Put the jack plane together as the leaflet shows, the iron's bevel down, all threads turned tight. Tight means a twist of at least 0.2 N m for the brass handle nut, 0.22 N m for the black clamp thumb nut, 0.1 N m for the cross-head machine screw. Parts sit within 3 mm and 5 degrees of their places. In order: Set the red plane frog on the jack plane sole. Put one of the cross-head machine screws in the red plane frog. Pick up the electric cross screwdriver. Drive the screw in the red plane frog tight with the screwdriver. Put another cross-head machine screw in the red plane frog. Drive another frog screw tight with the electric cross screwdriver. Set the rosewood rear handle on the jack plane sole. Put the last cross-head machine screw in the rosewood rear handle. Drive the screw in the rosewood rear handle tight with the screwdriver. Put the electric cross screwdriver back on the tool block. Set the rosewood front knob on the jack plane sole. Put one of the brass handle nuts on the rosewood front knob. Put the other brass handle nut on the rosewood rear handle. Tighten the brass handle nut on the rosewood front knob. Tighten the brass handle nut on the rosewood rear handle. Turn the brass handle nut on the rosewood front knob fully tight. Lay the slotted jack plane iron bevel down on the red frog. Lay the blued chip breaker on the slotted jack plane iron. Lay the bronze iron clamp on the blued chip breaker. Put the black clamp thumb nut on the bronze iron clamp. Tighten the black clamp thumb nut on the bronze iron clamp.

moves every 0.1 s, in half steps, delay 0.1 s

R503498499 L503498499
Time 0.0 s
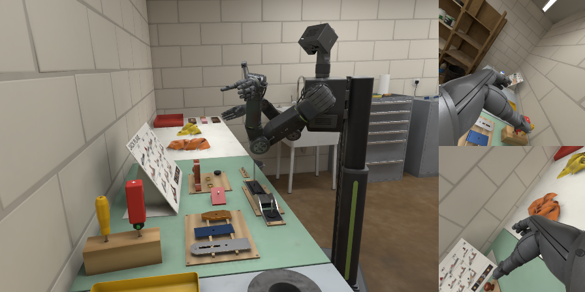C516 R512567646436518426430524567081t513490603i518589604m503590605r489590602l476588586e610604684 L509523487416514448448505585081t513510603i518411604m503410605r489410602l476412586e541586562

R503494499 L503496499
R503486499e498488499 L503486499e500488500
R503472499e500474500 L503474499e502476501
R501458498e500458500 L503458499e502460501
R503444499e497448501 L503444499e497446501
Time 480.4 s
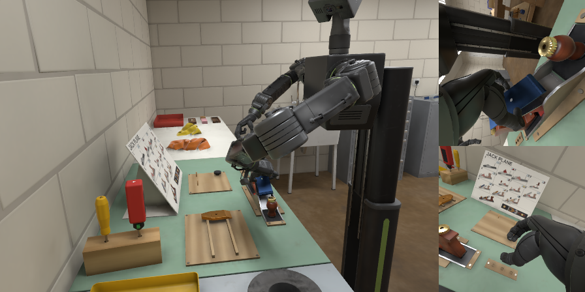C516 R527586573502593463400500495032t512517604i520562605m505562606r492534556l482534549e604512630 L536607498499578563401507489029t514489591i513433592m505462553r492464547l482465543e532541407

L504514498497500501500
L502514497497500501500
L501512496
L500512493499500502500
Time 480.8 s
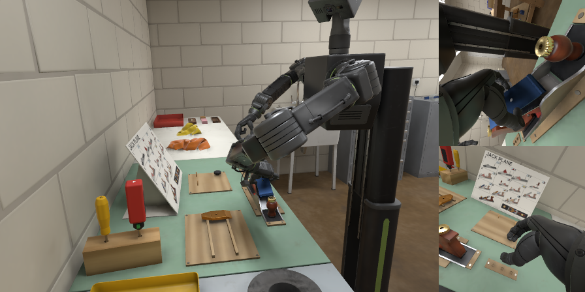C516 R527586573502593463400500495032t512517604i520562605m505562606r492534556l482534549e604512630 L536609498499579562401507489029t514489591i513433592m505462553r492464547l482465543e532542407

L503512492499500504500
L505514489500500507500
L509516484499500509500
L510518482499500512500
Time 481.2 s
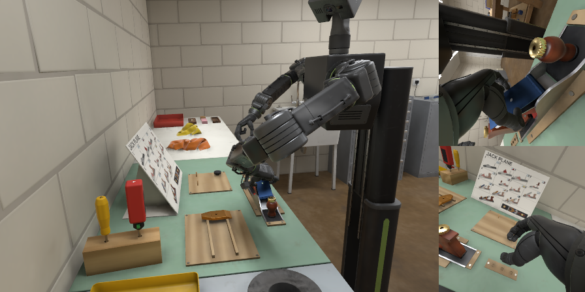C516 R527586573502593463400500495032t512517604i520562605m505562606r492534556l482534549e604512630 L536611497497579561401505489029t514489591i513433592m505462553r492464547l482465543e533543407

L511518481498500513500e505492489
L510514482499500512500
L507510486499500509500
hold
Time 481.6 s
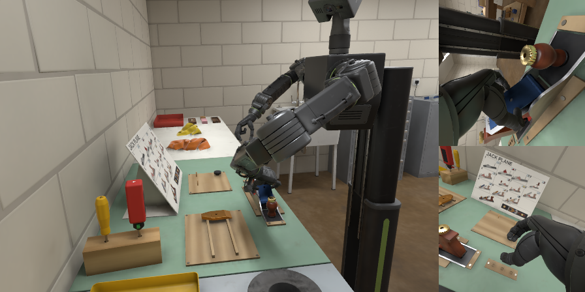C516 R527586573502593463400500495032t512517604i520562605m505562606r492534556l482534549e604512630 L537614494492579561401498489029t514489591i513433592m505462553r492464547l482465543e534542405

hold
hold
hold
hold
hold
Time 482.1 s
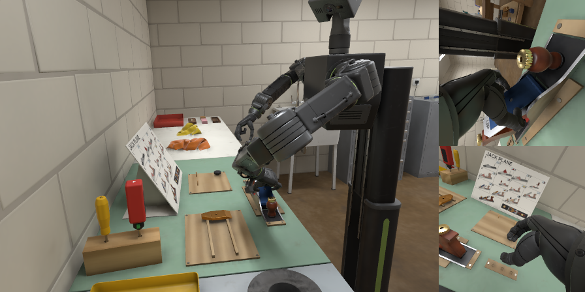C516 R527586573502593463400500495032t512517604i520562605m505562606r492534556l482534549e604512630 L538615493491579560401497489029t514489591i513433592m505462553r492464547l482465543e534542405

hold
L502500501
L502504504
L501506506
L501506506
L501506506
hold
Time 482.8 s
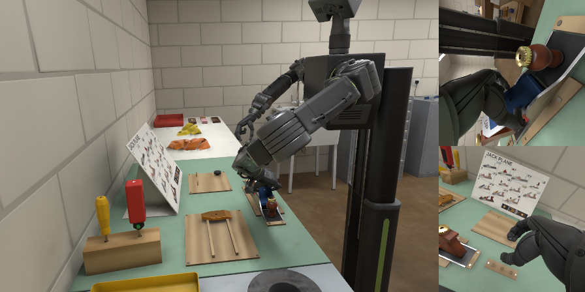C516 R527586573502593463400500495032t512517604i520562605m505562606r492534556l482534549e604512630 L538616495491579560401497489029t514489591i513433592m505462553r492464547l482465543e534543406

Lt498494498
hold
hold
hold
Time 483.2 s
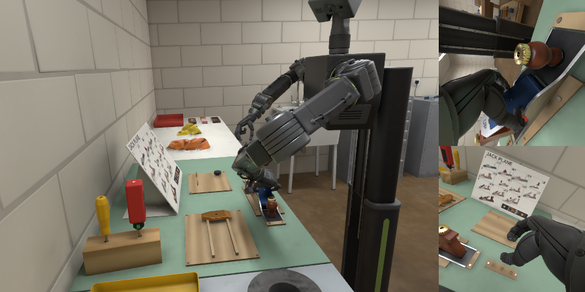C516 R527586573502593463400500495032t512517604i520562605m505562606r492534556l482534549e604512630 L537616495491579560401497489029t513489591i513433592m505462553r492464547l482465543e534543406

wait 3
L502502501499498502500
L502504504
L502508508496498502500
L502508508
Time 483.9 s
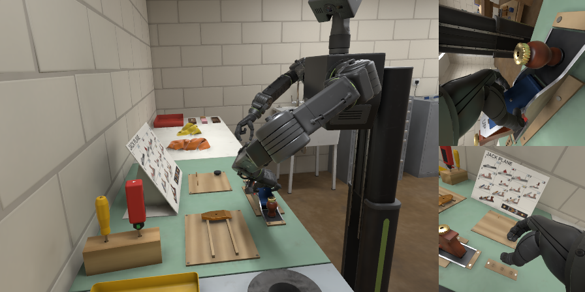C516 R527586573502593463400500495032t512517604i520562605m505562606r492534556l482534549e604512630 L537617495490579560401496488029t513489591i513433592m505462553r492464547l482465543e533543407

L502508508
L503506507497498501500
L502504504
hold
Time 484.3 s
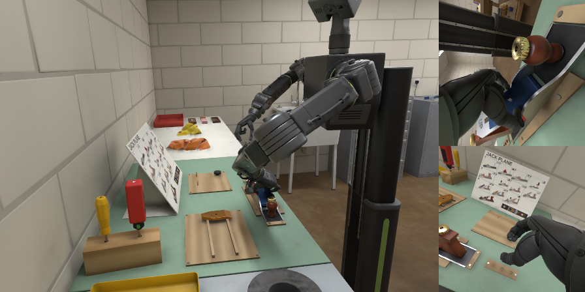C516 R527586573502593463400500495032t512517604i520562605m505562606r492534556l482534549e604512630 L537618497489580558401496487029t513489591i513433592m505462553r492464547l482465543e532544409

hold
hold
Lt500497499i500504499
L502498497t501500500i500501500
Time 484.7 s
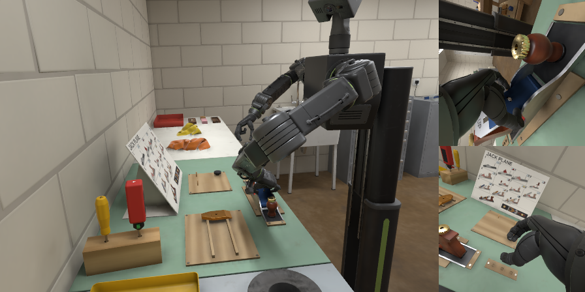C516 R527586573502593463400500495032t512517604i520562605m505562606r492534556l482534549e604512630 L537619497489581558401496487029t513489591i513433592m505462553r492464547l482465543e532544409

Lt500501500i500499500
Lt499502500i500498500
L501498498t499505502i500494503m500501503r500501502l500501502
L501496498t499506504i499494504m500501506r500502503l500501503
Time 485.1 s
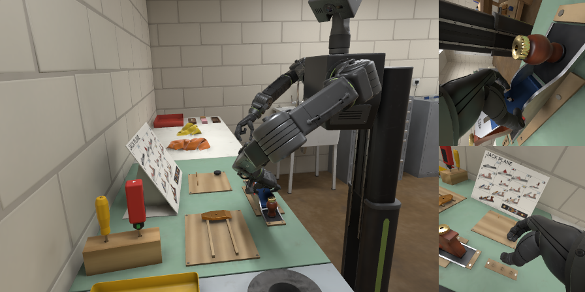C516 R527586573502593463400500495032t512517604i520562605m505562606r492534556l482534549e604512630 L537618497489581558401496487031t513490591i513431592m505462553r492464547l482465543e532544409

L502492494m500502506r500502506l501502505
L505482489t500502502i500498502m500501506r500500504l500501502
L506460480m500500504r500500502l501502503
L508442474r500500502l500501502e508460467
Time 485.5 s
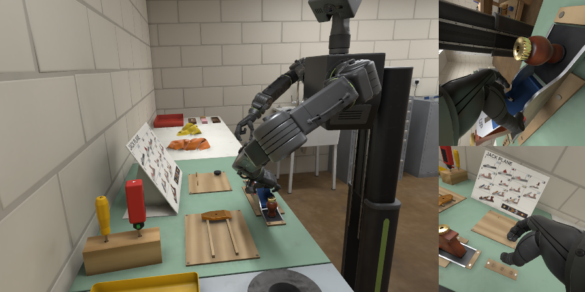C516 R527586573502593463400500494032t512517604i520562605m505562606r492534556l482534549e604512630 L538617496489581558401496487038t512495595i513426596m505464560r492465552l482467547e533542407

L507436473e508456467
L506442477m500500501l500500501e508460471
L505460486r500500502l500500501
hold
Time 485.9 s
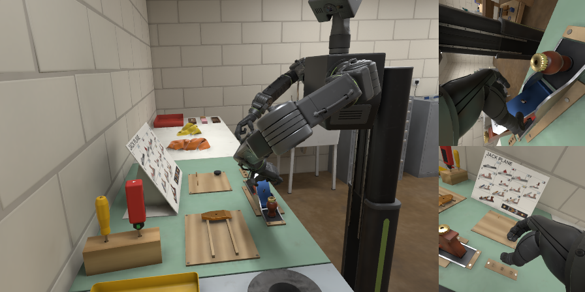C516 R527586573502593463400500495032t512517604i520562605m505562606r492534556l482534549e604512630 L538607492488581558401495487037t512495595i513426596m505463562r492466554l482468549e534536402

hold
hold
hold
L498496496498498499500
L493494495493494495500
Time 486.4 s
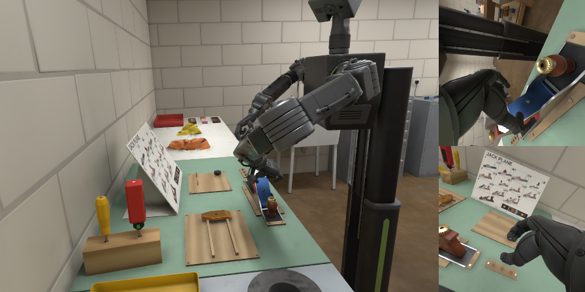C516 R527586573502593463400500494032t512517604i520562605m505562606r492534556l482534549e604512630 L538606492489581558401496487037t512495595i513426596m505463562r492466556l482468550e534535402

L486488493487484491500
L478484490479478485500
L473480486474472482500
L469478486469468481500
